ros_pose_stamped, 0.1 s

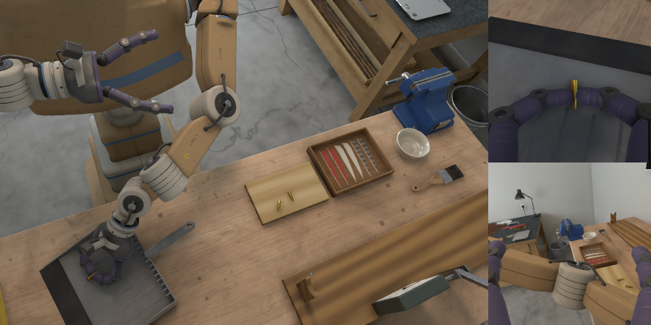R 291 74 381, 13 99 -7, 97 -14 -20, 126, tips 0 -74 146, 0 74 147. L 504 -177 25, 35 -63 -69, -87 -49 0, 3, tips 0 14 131, 0 -5 131. Camera 726 -3 868, -39 27 -88, 39 91 11
right_pose: {position: {x: 0.2907, y: 0.0738, z: 0.3812}, orientation: {x: -0.596, y: -0.425, z: -0.463, w: 0.500}}
right_gripper: {position: 0.1261}
right_thumb: {thumb_x: 0.0000, thumb_y: -0.0744, thumb_z: 0.1461}
right_index: {index_x: 0.0000, index_y: 0.0736, index_z: 0.1467}
left_pose: {position: {x: 0.5044, y: -0.1773, z: 0.0253}, orientation: {x: 0.795, y: -0.463, z: 0.337, w: 0.199}}
left_gripper: {position: 0.0025}
left_thumb: {thumb_x: 0.0000, thumb_y: 0.0141, thumb_z: 0.1305}
left_index: {index_x: 0.0000, index_y: -0.0051, index_z: 0.1308}

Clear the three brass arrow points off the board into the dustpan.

right_pose: {position: {x: 0.2907, y: 0.0735, z: 0.3810}, orientation: {x: -0.596, y: -0.426, z: -0.463, w: 0.499}}
left_pose: {position: {x: 0.5081, y: -0.1811, z: 0.0123}, orientation: {x: 0.796, y: -0.457, z: 0.344, w: 0.198}}
left_gripper: {position: 0.0004}
left_thumb: {thumb_x: 0.0000, thumb_y: 0.0106, thumb_z: 0.1287}
left_index: {index_x: 0.0000, index_y: 0.0004, index_z: 0.1273}
